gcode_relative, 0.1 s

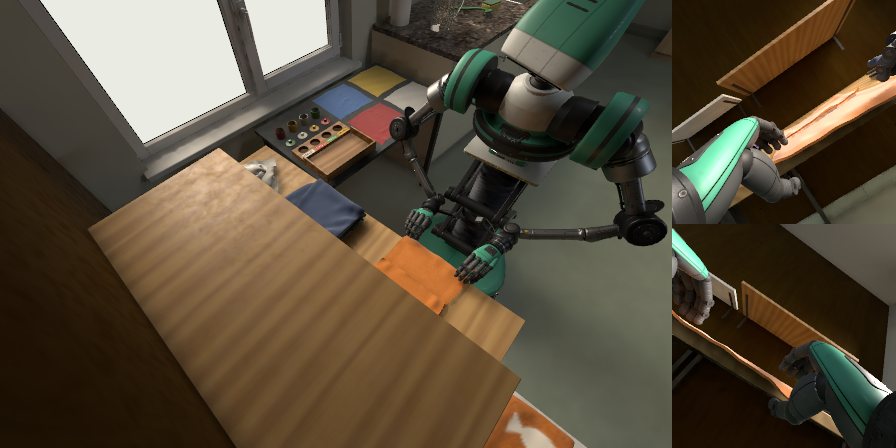R 431 -86 0, 93 14 -35, 35 5 94, 44, tips 15 17 124, 21 76 125, 4 76 125, -12 76 122, -27 79 109. L 450 112 0, 72 -14 -67, -67 6 -74, 52, tips 15 -13 124, 21 -80 125, 4 -80 125, -13 -81 121, -28 -82 109. Base. Camera 1033 156 949, -39 -43 -81, -68 73 -6

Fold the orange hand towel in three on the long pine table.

T1 G91 G1 X2.3 Y0.1 Z0.2 A0.0 B0.0 C0.0 S43.4
T2 G91 G1 X3.5 Y-0.5 Z0.6 A-0.2 B0.4 C0.0 S52.2
